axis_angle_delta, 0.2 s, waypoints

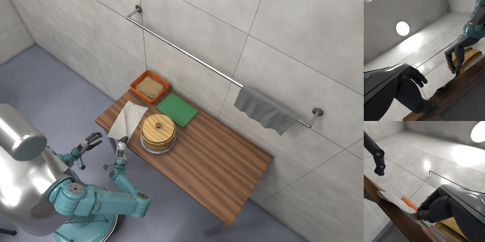R 470 -72 27, 75 42 -50, 44 25 86, 0, tips 15 40 125, 22 50 126, 5 49 126. L 385 58 0, 94 -23 -25, -24 6 -97, 49, tips 15 -15 124, 21 -79 126, 4 -79 126. Base. Camera 120 -665 1372, 42 27 -87, 61 -79 6

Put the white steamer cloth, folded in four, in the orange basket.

right position: 0.0 0.0 0.0; thumb: 0.2 2.0 -0.8; index: -0.2 -1.3 -0.6; middle: 0.0 -0.6 -0.4
left position: 0.5 -2.0 -0.3; rotation: 0.00 0.00 1.00 2.5; gripper: 4.8; thumb: 0.0 -0.1 0.0; index: 0.0 0.1 0.0; middle: 0.0 0.1 0.0
base: 0.0 0.0 0.0
